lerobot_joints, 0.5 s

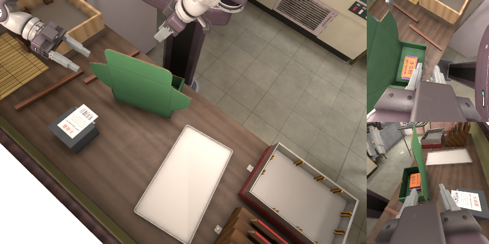R joints 23 54 10 71 -126 -84 40, 522 -188 231, 0 88 -48, 100 0 0, 56. L joints -12 8 13 128 -123 -39 53, 336 13 268, 0 -53 -85, -100 0 0, 30. Torso joints 808. Base. Camera 874 198 795, -43 -2 -90, -32 94 13
{"right_j1.pos": 23.0, "right_j2.pos": 54.3, "right_j3.pos": 10.4, "right_j4.pos": 71.4, "right_j5.pos": -125.5, "right_j6.pos": -84.0, "right_j7.pos": 39.6, "right_grip.pos": 60, "left_j1.pos": -11.6, "left_j2.pos": 8.2, "left_j3.pos": 13.2, "left_j4.pos": 128.0, "left_j5.pos": -123.2, "left_j6.pos": -38.6, "left_j7.pos": 53.2, "left_grip.pos": 32, "t1.pos": 807.6, "forward.pos": 0.0, "left.pos": 0.0, "turn_left.pos": 0.0}

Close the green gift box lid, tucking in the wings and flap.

{"right_j1.pos": 22.7, "right_j2.pos": 63.8, "right_j3.pos": 7.9, "right_j4.pos": 61.7, "right_j5.pos": -125.5, "right_j6.pos": -85.3, "right_j7.pos": 41.9, "right_grip.pos": 60, "left_j1.pos": -10.3, "left_j2.pos": 22.4, "left_j3.pos": 2.2, "left_j4.pos": 104.7, "left_j5.pos": -139.2, "left_j6.pos": -52.2, "left_j7.pos": 74.3, "left_grip.pos": 32, "t1.pos": 807.6, "forward.pos": -0.1, "left.pos": 0.0, "turn_left.pos": 0.0}
